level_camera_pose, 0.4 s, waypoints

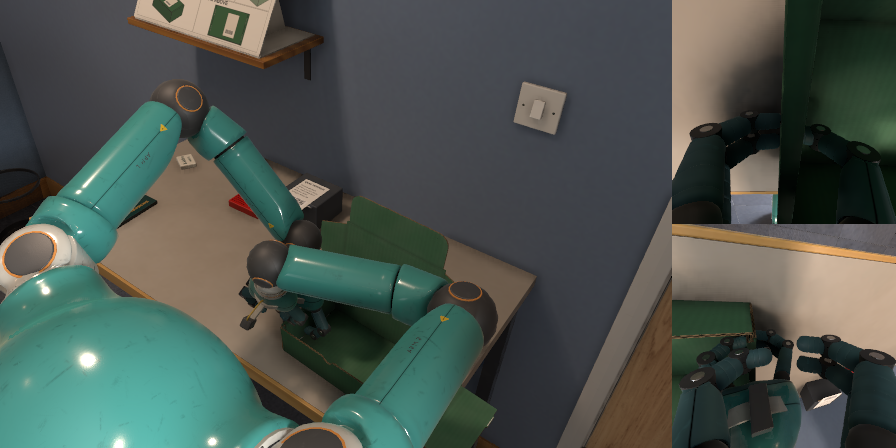R -99 791 761, -4 90 44, -87 -25 43, 23, tips 0 -20 129, 12 20 131, -12 20 130. L -47 864 776, 0 100 0, 77 0 -64, 5, tips 0 12 128, 12 -10 130, -12 -9 129. Base. Camera 871, 1 61 79, 100 -2 0
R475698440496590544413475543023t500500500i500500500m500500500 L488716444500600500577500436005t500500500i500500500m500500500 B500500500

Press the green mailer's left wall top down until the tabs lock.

R476696440494589544414473543041t500483507m500501500 L488716444500600500577500436000t500498500i500503499m500503499
